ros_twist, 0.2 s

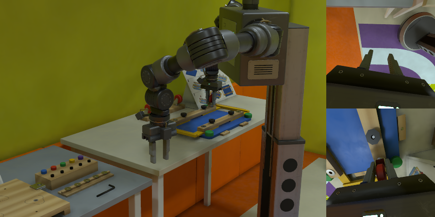R 64 -594 66, 0 0 -100, 69 -72 0, 28. L 450 361 143, 0 0 -100, -85 -53 0, 43. Base. Camera 602 1794 727, -11 -96 -28, -99 12 0

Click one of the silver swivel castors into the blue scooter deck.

right_twist: {linear: {x: 0.000, y: 0.000, z: -0.019}, angular: {x: 0.00, y: 0.00, z: 0.00}}
right_gripper: {position: 0.018}
left_twist: {linear: {x: 0.000, y: 0.000, z: 0.000}, angular: {x: 0.00, y: 0.00, z: 0.00}}
left_gripper: {position: 0.043}
cmd_vel: {linear: {x: 0.000, y: 0.000}, angular: {z: 0.00}}
